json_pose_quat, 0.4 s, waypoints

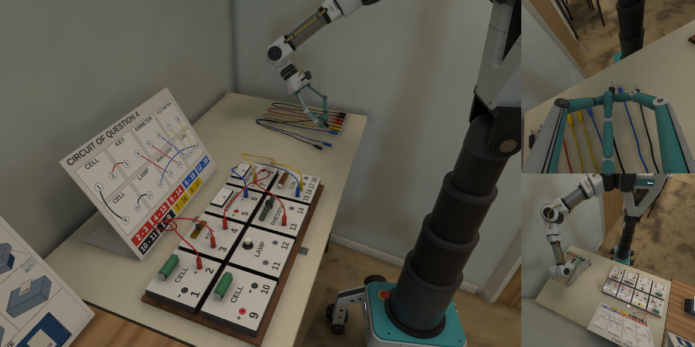R 348 -426 71, -63 32 -71, 77 34 -53, 16, tips 0 -6 199, 14 9 197, 18 -10 178. Base. Camera 444 753 711, 9 -79 -60, -99 -12 0
{"arm": {"position": [0.348, -0.426, 0.071], "rotation": [0.373, -0.570, -0.728, 0.075], "gripper": 0.016, "thumb": [0.000, -0.006, 0.199], "index": [0.014, 0.009, 0.197], "middle": [0.018, -0.010, 0.178]}, "base": [0.000, 0.000, 0.000]}

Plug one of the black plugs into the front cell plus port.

{"arm": {"position": [0.366, -0.346, 0.150], "rotation": [0.326, -0.553, -0.765, 0.047], "gripper": 0.000, "thumb": [0.000, 0.004, 0.194], "index": [0.007, 0.005, 0.194]}}
